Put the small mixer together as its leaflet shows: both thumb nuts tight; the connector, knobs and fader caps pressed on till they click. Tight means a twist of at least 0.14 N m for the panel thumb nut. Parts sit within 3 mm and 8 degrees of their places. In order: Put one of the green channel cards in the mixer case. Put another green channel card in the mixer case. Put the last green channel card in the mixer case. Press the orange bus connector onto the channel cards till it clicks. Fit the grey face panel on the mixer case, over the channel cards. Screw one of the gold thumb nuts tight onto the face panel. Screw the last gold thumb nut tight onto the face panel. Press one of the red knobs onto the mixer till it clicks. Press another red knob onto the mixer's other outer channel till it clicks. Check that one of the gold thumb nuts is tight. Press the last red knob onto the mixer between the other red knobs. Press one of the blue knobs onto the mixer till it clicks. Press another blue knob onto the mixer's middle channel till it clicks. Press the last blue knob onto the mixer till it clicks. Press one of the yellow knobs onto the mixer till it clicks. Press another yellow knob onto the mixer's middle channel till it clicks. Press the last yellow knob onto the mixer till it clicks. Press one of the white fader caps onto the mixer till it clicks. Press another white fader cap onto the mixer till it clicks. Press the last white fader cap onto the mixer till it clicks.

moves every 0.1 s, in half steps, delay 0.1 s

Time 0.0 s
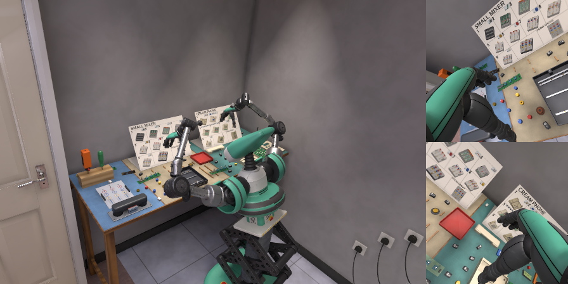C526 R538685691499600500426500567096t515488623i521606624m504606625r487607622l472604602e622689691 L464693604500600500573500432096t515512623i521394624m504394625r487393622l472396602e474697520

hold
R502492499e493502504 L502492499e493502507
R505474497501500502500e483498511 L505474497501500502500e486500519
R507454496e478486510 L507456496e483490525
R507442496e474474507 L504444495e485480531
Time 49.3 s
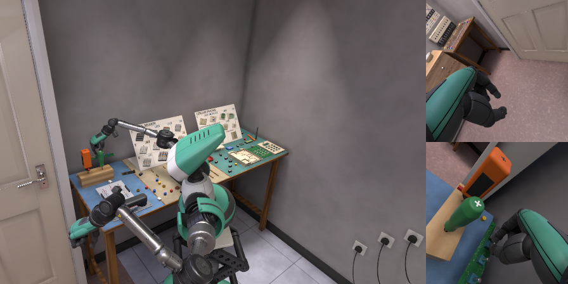C526 R339727637493599510416500445000t516539624i516555626m506545562r489542556l478542551e443696638 L409692427500600500600500499008t515470624i515437625m507456574r490460566l479461560e500689399

R507384493500496500500e482452471
R534390478500484500500e506456491
R565408460500472500500e533476517
R593446445500462500500
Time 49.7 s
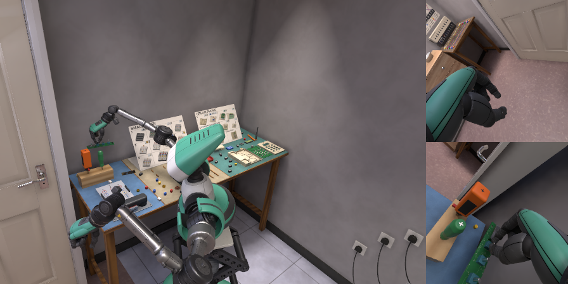C526 R343706634492599510420500439000t516539624i516555626m506545562r489542556l478542551e440688634 L409692427500600500600500499008t515470624i515437625m507456574r490460566l479461560e500689399

R608478435500456500500
R613496432502452499500
R616500429501450497500
R615500428499450498500
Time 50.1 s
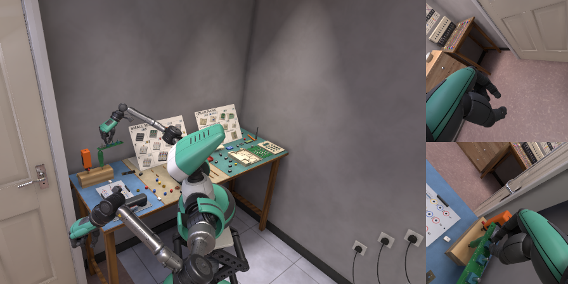C526 R364701622489599508442500418000t516539624i516555626m506545562r489542556l478542551e452692643 L409692427500600500600500499008t515470624i515437625m507456574r490460566l479461560e500689399

R614500426499450498500
R608500420499448498500
R599502410499446498500
R575502394498444497500
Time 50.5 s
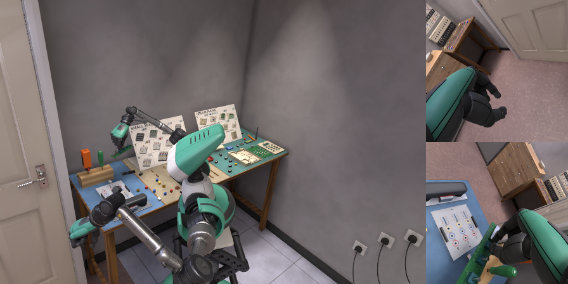C526 R386701607487599504474500403000t516539624i516555626m506545562r489542556l478542551e462697648 L409692427500600500600500499008t515470624i515437625m507456574r490460566l479461560e500689399

R550502379500444496500t500509497r500501500e472480487
R528502367501444497500e449470476
R517500365499444498500e437460465
R515502364499444498500
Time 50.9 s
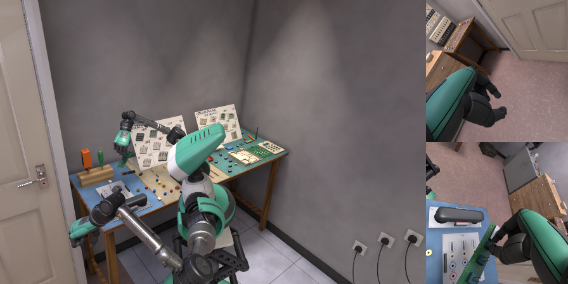C526 R396701583487599500512501401000t515539624i516555626m506545562r490543556l478542551e458694647 L409692427500600500600500499008t515470624i515437625m507456574r490460566l479461560e500688399

R513500365497444499500
R513502365497444499500
R513502365499444498500
R513500365500446500500e420466409
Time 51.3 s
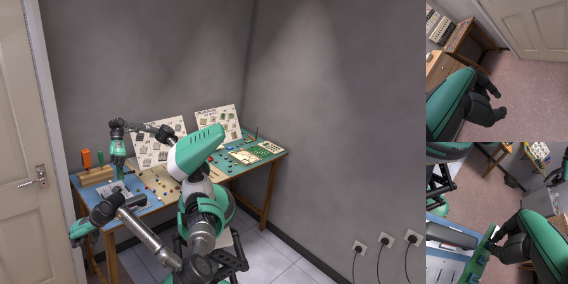C526 R398701556489599494549500413000t515539624i516555626m506545562r490543556l478542551e443687636 L409692427500600499600500499008t515470624i515437625m507456574r490460566l479461560e500689399

R513500365498446501500e425470399
R512498368498446501500e433474389
R513500370498446501500e436484375
R512500368498446501500e448486365
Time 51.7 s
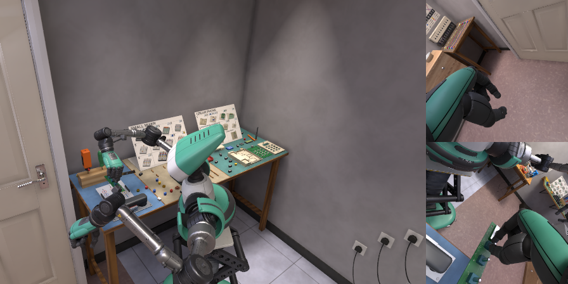C526 R401701529493599491578500438000t515539624i516555626m506545562r490543556l478542551e427681615 L409692427500600499600500499008t515470624i515437625m507456574r490460566l479461560e500689399

R513506370498446501500e459488352
R514534381500452500500e471508366
R511564400500460500500e480524389
R506596439498476501500e484536442
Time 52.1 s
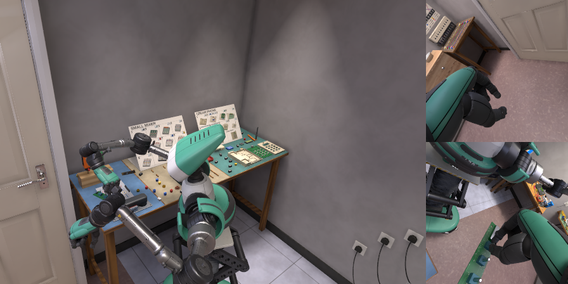C526 R404705504497599489595499469000t515539624i516555626m506545562r490543556l478542551e418680587 L409692427500600500600500499008t515470624i515437625m507456574r490460566l479461560e500689399

R503612475499490503500e486548490
R501608497e488546515
R499592503e491540515
R498562501498500501500e495524510
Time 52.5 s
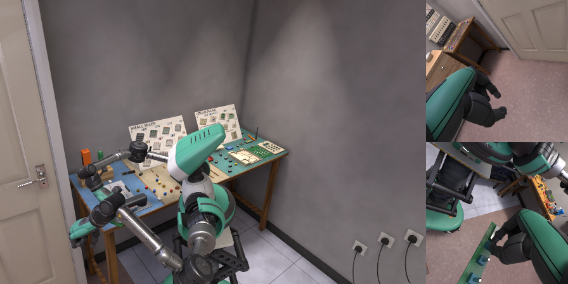C526 R404726499497599489597500477000t515539624i516555626m506545562r490543556l478542551e415688580 L409692427500600500600500499008t515470624i515437625m507456574r490460566l479461560e500689399

R500538500
R503516501
hold
hold
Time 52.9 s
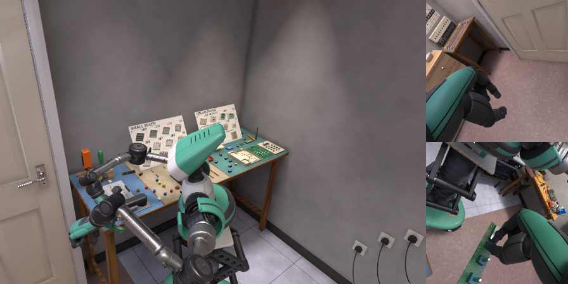C526 R404734499497599488597500477000t515539624i516555626m506545562r490543556l478542551e414692582 L409692427500600500600500499008t515470624i515437625m507456574r490460566l479461560e500689399

hold
hold
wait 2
B497497496
B492492489
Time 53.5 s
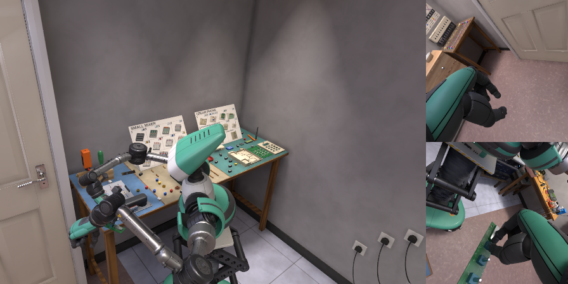C526 R404734499497599488597500477000t515539624i516555626m506545562r490543556l478542551e414692582 L409692427500600500600500499008t515470624i515437625m507456574r490460566l479461560e500689399

B486485480
B480479472
B475473464
B469468458
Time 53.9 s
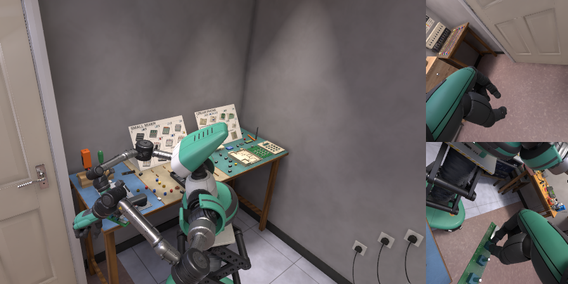C526 R407734513496599489596500471000t515539624i516555626m506545562r490543556l478542551e421692592 L408692440500600500600500493008t515470624i515437625m507456574r490460566l479461560e498689406

B465464452
B461460446
B458458442
B455456439
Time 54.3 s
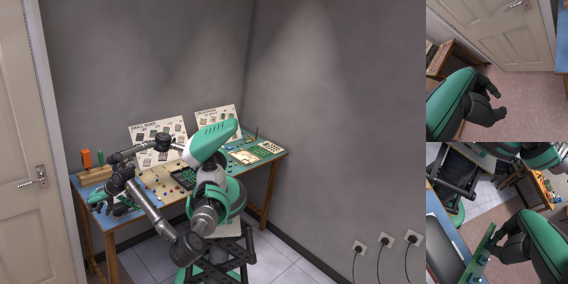C526 R419734544495599489591500458000t515539624i516555626m506545562r490543556l478542551e442692620 L409692473500600500598500479008t515470624i515437625m507456574r490460566l479461560e493689425

B454455438
B454454437
B455455439
B457456440
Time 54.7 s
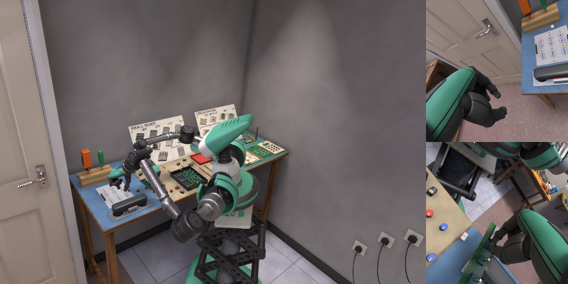C526 R439734581493599490582500443000t515539624i516555626m506545562r490543556l478542551e474692651 L417692512500600499593500462008t515470624i515437625m507456574r490460566l479461560e491688450

B459459444
B462462448
B467466454
B472470460
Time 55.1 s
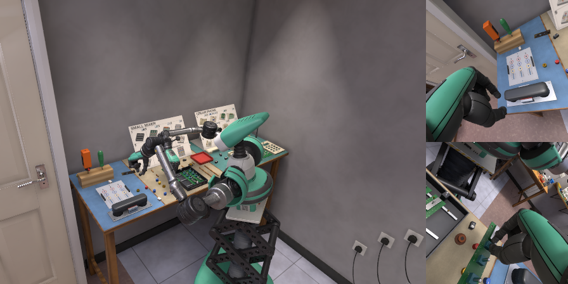C526 R462734610491599491572500431000t515539624i516555626m506545562r490543556l478542551e509692674 L430692545500600499586500449008t515470624i515437625m507456574r490460566l479461560e493689473

B477476468
B483482476
B489488484
hold
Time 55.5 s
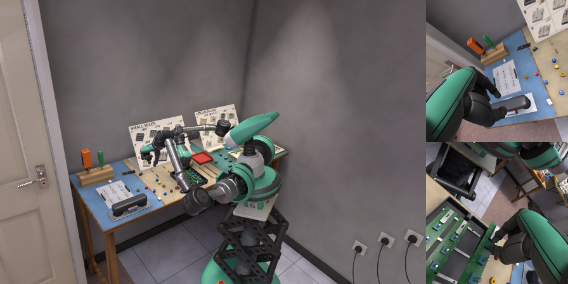C526 R476733624490599492566500425000t515539624i516555626m506545562r490543556l478542551e531692685 L439692562500600499581500442008t515470624i515437625m507456574r490460566l479461560e496689486

hold
hold
hold
hold
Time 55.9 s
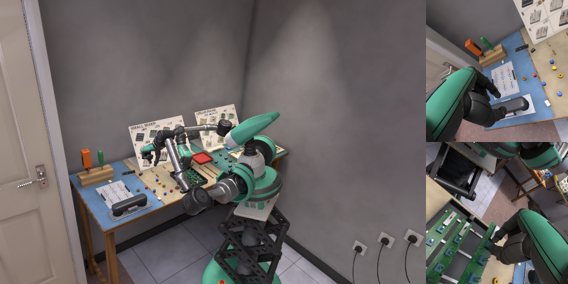C526 R477734624491599492565500424000t515539624i516555626m506545562r490543556l478542551e534692686 L439692563500600500581500441008t515470624i515437625m507456574r490460566l479461560e497689488

hold
hold
hold
R499510498
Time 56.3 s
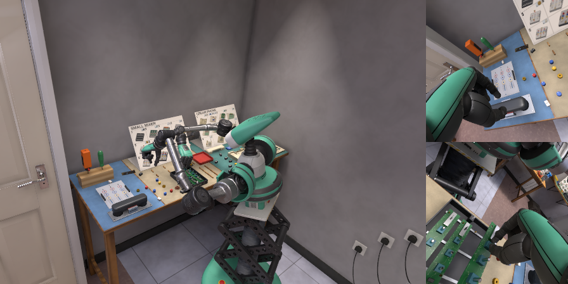C526 R477734625490599492565500424000t515539624i516555626m506545562r490543556l478542551e534692686 L439692563500600500581500441008t515470624i515437625m507456574r490460566l479461560e497689488

R498524497
R494544494
R491558494500498500500
R493552493
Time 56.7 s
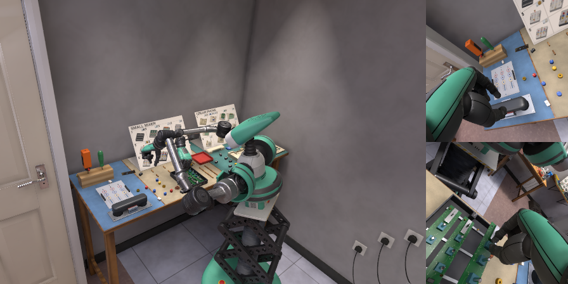C526 R476740624491599492565500424000t515539624i516555626m506545562r490543556l478542551e533694686 L439692563500600500581500441008t515470624i515437625m507456574r490460566l479461560e497689488

R496536493e494512494
R498516497500500500500e498500497
hold
hold
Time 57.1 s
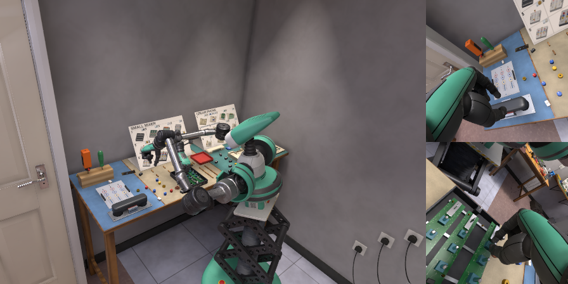C526 R475747623491599492566500425000t515539624i516555626m506545562r490543556l478542551e532698685 L439692563500600500581500441008t515470624i515437625m507456574r490460566l479461560e497689488

hold
Rt502509497
R501500502500498500500
R505502508498490494500
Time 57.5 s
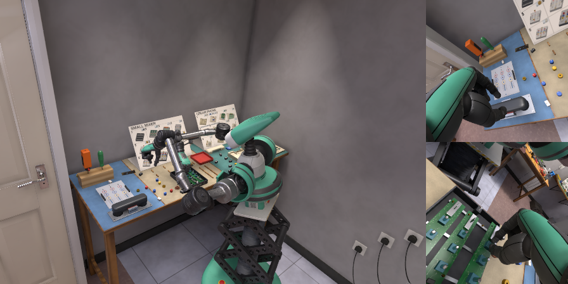C526 R475746623491599492566500425000t515539624i516555626m506545562r490543556l478542551e532698685 L439692563500600500581500441008t515470624i515437625m507456574r490460566l479461560e497689488

R509506513495482489500
R507512510496484491500
R503518505
R501518502
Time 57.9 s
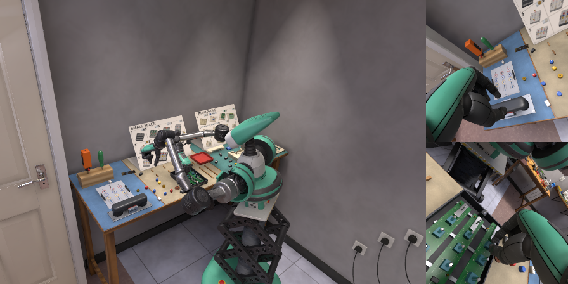C526 R476748625497599489573494432000t516539624i516555626m506545562r490543556l478542551e530700683 L439692563500600500581500441008t515470624i515437625m507456574r490460566l479461560e497689488

R501514502
R500508500
R501506497
R500506496
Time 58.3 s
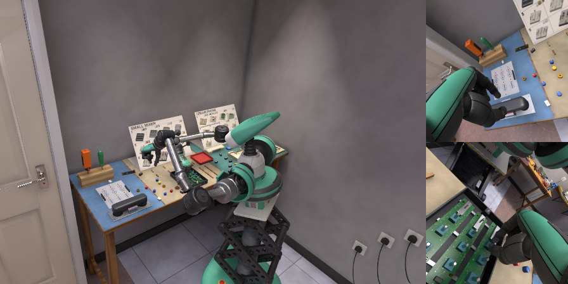C526 R476751625497599489573494432000t516539624i516555626m506545562r490543556l478542551e530701683 L439692563500600500581500441008t515470624i515437625m507456574r490460566l479461560e497689488

R500504496
R499504498
R500504500
R500506500
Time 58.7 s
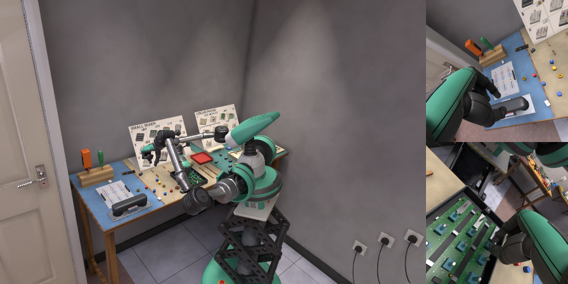C526 R476752624497599489573495432000t516539624i516555626m506545562r490543556l478542551e530702682 L439692563500600500581500441008t515470624i515437625m507456574r490460566l479461560e497689488

R500508500
R500510500
R499508503
R499508503
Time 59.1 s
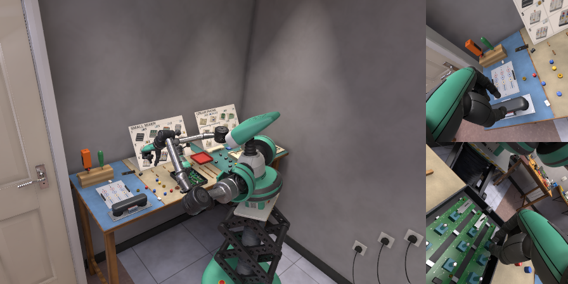C526 R476753624497599489573495432000t516540624i516555626m506545562r490543556l478542551e530703682 L439692563500600500581500441008t515470624i515437625m507456574r490460566l479461560e497689488

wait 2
R500504500
R500500500
R500492500
R500484500e500486500
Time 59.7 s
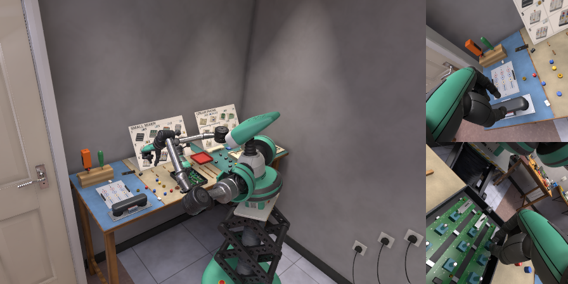C526 R476753624497599489573495432000t516540624i516555626m506545562r490543556l478542551e530703682 L439692563500600500581500441008t515470624i515437625m507456574r490460566l479461560e497689488

R500476500
R500474500
R500480500t500509497
R500488500
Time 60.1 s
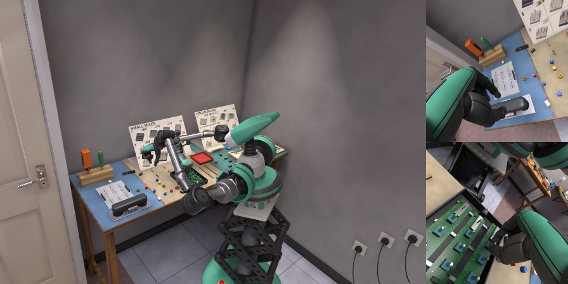C526 R476749624497599489573495432000t516539624i516555626m506545562r490543556l478542551e530700682 L439692563500600500581500441008t515470624i515437625m507456574r490460566l479461560e497689488

hold
hold
hold
R501504502498494497500
R500510504497490495500
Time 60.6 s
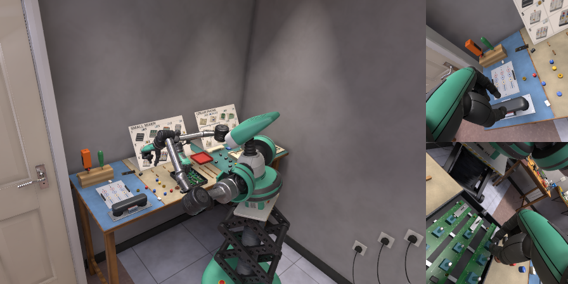C526 R476748624497599489573495432000t515539624i516555626m506545562r490543556l478542551e530700682 L439692563500600500581500441008t515470624i515437625m507456574r490460566l479461560e497689488

R499514503
R499512503
R500510500
R499506498
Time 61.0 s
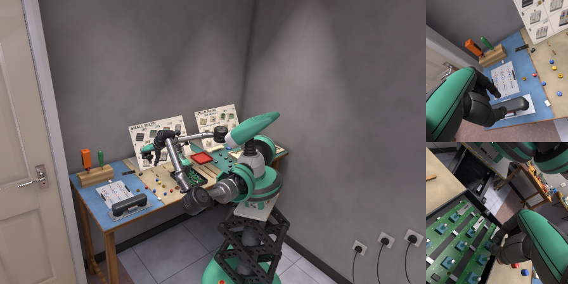C526 R476750625500599488576492435000t515539624i516555626m506545562r490543556l478542551e529702681 L439692563500600500581500441008t515470624i515437625m507456574r490460566l479461560e497689488

R500504496
R500504496
R501506497
R500506500
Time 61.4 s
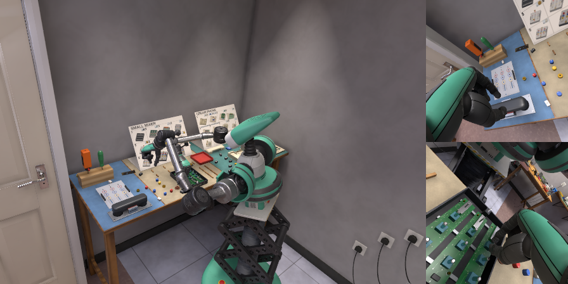C526 R476751624500599488576492435000t515539624i516555626m506545562r490543556l478542551e528702680 L439692563500600500581500441008t515470624i515437625m507456574r490460566l479461560e497689488

R501506502
R501506502
R500506500
R500506500
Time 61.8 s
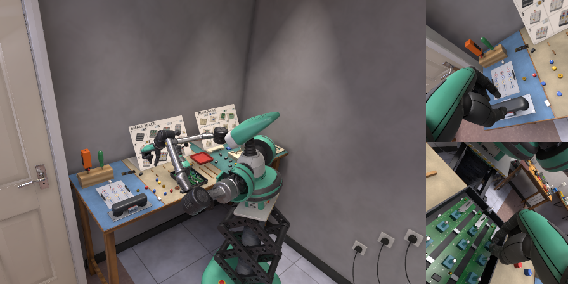C526 R476753624500599488576492435000t515539624i516555626m506545562r490543556l478542551e528703680 L439692563500600500581500441008t515470624i515437625m507456574r490460566l479461560e497689488

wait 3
Rt500504499i501495498
Rt501500500i500499500
Rt500499500i500501500
Rt500498500i500502500
Rt500498500i500502500
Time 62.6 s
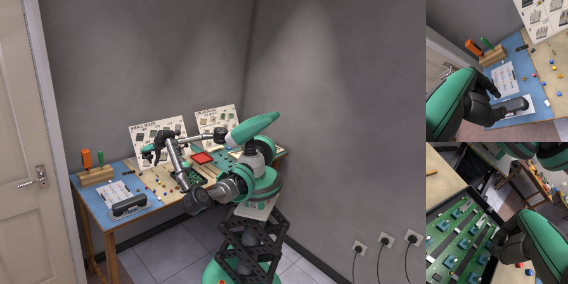C526 R476753624500599488576492435000t515538624i516557626m506545562r490543556l478542551e528704680 L439692563500600500581500441008t515470624i515437625m507456574r490460566l479461560e497689488

Rt500497500i500503500
Rt500497500i499504500
Rt500497500m500500502r500500503l500500502
Rm500499507r500498506l500499503
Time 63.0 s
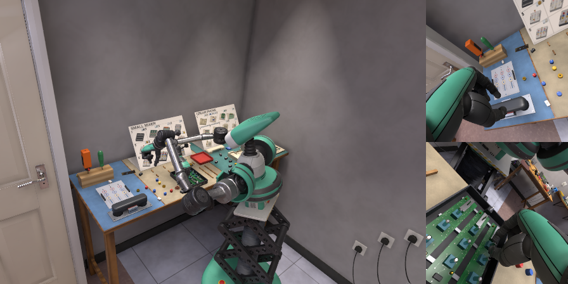C526 R476754624500599488576492435002t515535624i516560626m506545562r490543556l478542551e528704680 L439692563500600500581500441008t515470624i515437625m507456574r490460566l479461560e497689488

Rt500498500m500499505r500499503l500499504
Rm500499507r500498505
Rm500500505r500499505l501498504
R500492500m500500505
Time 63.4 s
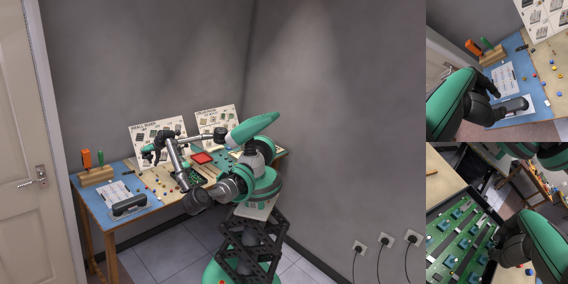C526 R476754624500599488576492435005t515533624i515562626m507544569r490541561l478541555e528704680 L439692563500600500581500441008t515470624i515437625m507456574r490460566l479461560e497689488

R502482499l501499503
R506462506500504500500r500500501e505476508
R514440515500510500500e519466526
R532424534502526499500e544460557
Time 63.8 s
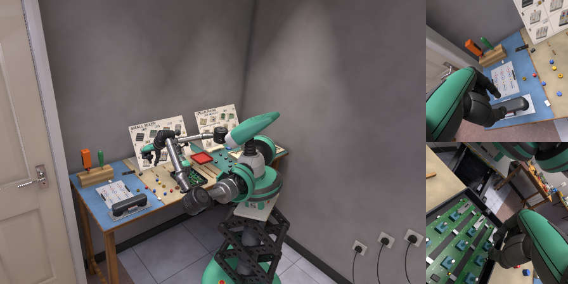C526 R476750625500599488575492435005t515532624i515562626m507544574r490541566l479539559e529702681 L439692563500600500581500441008t515470624i515437625m507456574r490460566l479461560e497689488

R556422557502546499500e583462594
R573426579503560498500e615466611
R583430587503568498500e638468606
R586434589502572496500e651474590
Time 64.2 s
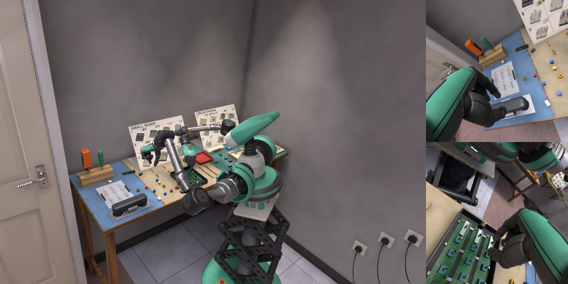C526 R486735635497599491554494416005t515532624i515562626m507544574r490540566l479539559e544694697 L439692563500600500581500441008t515470624i515437625m507456574r490460566l479461560e497689488

R585434588501572497500e658480571
R585438588500572496500e658494553
R584438589501570494500e655504533
R585436590501570494500e648510516
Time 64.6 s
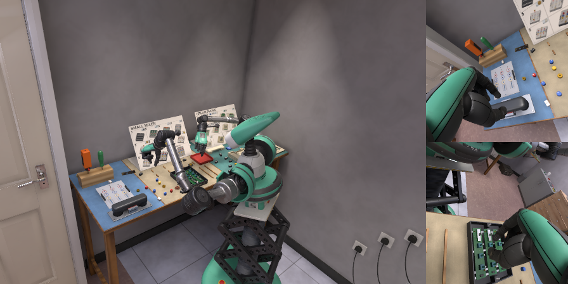C526 R502723653494600494507495400005t515532624i515562626m507544574r490540566l479539559e575690712 L439692563500600500581500441008t515470624i515437625m507456574r490460566l479461560e497689488

R584436589501572494500e637518502
R584438589501572494500e628526491
R584438589500572493500
R582438590500570493500
